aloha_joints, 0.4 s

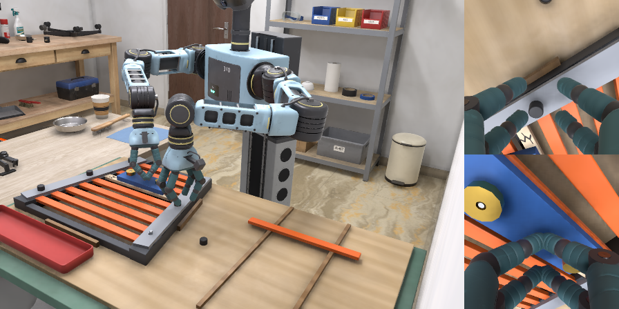R joints 93 -3 -99 72 -86 61 95, 477 168 75, 13 35 -93, -94 34 0, 0, tips 19 -2 129, 19 6 129, -19 4 130, -19 -4 130. L joints 78 70 -74 101 -94 95 34, 465 354 93, 0 1 -100, 100 6 0, 27, tips 19 22 131, 19 -21 131, -19 -21 131, -19 22 131. Torso joints 658. Base. Camera 903 1178 587, -54 -75 -38, -82 57 4
[1.360, 1.213, -1.298, 1.765, -1.635, 1.662, 0.601, 0.24, 0.019, 0.022, 0.131, 0.019, -0.021, 0.131, -0.019, -0.021, 0.131, -0.019, 0.022, 0.131, 1.625, -0.059, -1.725, 1.251, -1.503, 1.063, 1.657, 0.00, 0.019, -0.002, 0.129, 0.019, 0.006, 0.129, -0.019, 0.004, 0.130, -0.019, -0.004, 0.130, 0.658, 0.000, 0.000, 0.000]

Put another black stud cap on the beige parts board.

[1.374, 1.114, -1.327, 1.777, -1.641, 1.654, 1.306, 0.24, 0.019, 0.022, 0.131, 0.019, -0.022, 0.131, -0.019, -0.021, 0.131, -0.019, 0.022, 0.131, 1.607, -0.062, -1.737, 1.244, -1.516, 1.042, 1.655, 0.00, 0.019, 0.033, 0.097, 0.019, -0.041, 0.076, -0.019, -0.041, 0.074, -0.019, 0.041, 0.074, 0.657, 0.000, 0.000, 0.000]
